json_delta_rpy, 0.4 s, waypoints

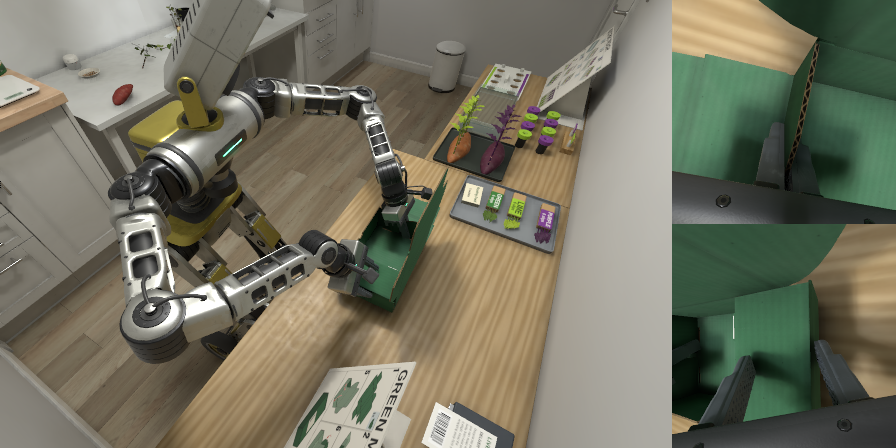R 504 -85 865, 43 39 -81, 11 -92 -38, 57. L 537 158 788, 40 -4 -92, -9 -100 0, 3. Base. Camera 600 -515 1552, -26 61 -75, 92 40 1

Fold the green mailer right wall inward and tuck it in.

{"right": {"position": {"x": 2.1, "y": 1.0, "z": -1.0}, "rotation": {"roll": -0.8, "pitch": -0.3, "yaw": -0.7}, "grip": 0.51}, "left": {"position": {"x": -0.7, "y": -1.1, "z": -12.1}, "rotation": {"roll": 0.2, "pitch": 0.3, "yaw": -0.3}, "grip": 0.03}}
